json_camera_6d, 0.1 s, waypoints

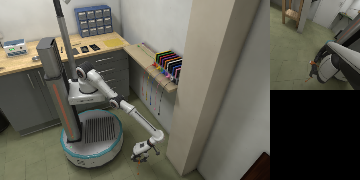R 33 577 1443, -4 87 50, -100 -3 -3, 1, tips 26 50 155, 26 81 157, 9 64 89, -14 61 79, -31 59 72. Base. Camera 1728, -1 -79 -61
{"arm": {"position": [0.033, 0.577, 1.443], "rotation": [0.015, 0.499, -0.867, -0.999, -0.028, -0.033], "gripper": 0.001, "thumb": [0.026, 0.050, 0.155], "index": [0.026, 0.081, 0.157], "middle": [0.009, 0.064, 0.089], "ring": [-0.014, 0.061, 0.079], "little": [-0.031, 0.059, 0.072]}, "base": [0.000, 0.000, 0.000]}

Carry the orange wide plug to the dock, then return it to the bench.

{"arm": {"position": [0.034, 0.576, 1.442], "rotation": [0.017, 0.498, -0.867, -0.999, -0.025, -0.034], "gripper": 0.000, "thumb": [0.027, 0.060, 0.151], "index": [0.028, 0.073, 0.153], "middle": [0.009, 0.064, 0.089], "ring": [-0.014, 0.061, 0.079], "little": [-0.030, 0.059, 0.073]}, "base": [0.000, 0.000, 0.000]}
